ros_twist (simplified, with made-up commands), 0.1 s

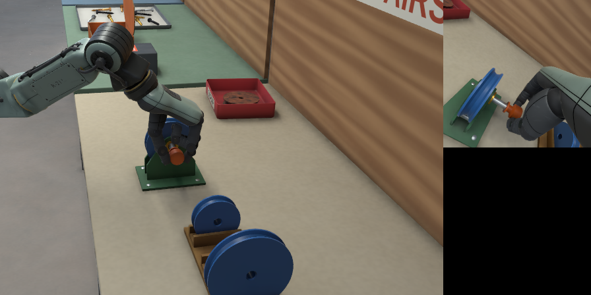R 551 -149 90, 0 1 -100, 98 18 0, 10, tips 19 36 148, 21 76 150, 8 54 76, -14 52 67. Base. Camera 549 -1141 589, 8 90 -43, 100 -7 4

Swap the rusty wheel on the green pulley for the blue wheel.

twist: {linear: {x: -0.011, y: 0.047, z: -0.004}, angular: {x: 0.00, y: 0.00, z: 0.00}}
gripper: {position: 0.000}
thumb: {thumb_x: 0.000, thumb_y: 0.000, thumb_z: 0.000}
index: {index_x: 0.000, index_y: 0.000, index_z: 0.000}
middle: {middle_x: 0.000, middle_y: 0.000, middle_z: 0.000}
ring: {ring_x: 0.000, ring_y: 0.000, ring_z: 0.000}
cmd_vel: {linear: {x: 0.000, y: 0.000}, angular: {z: 0.00}}
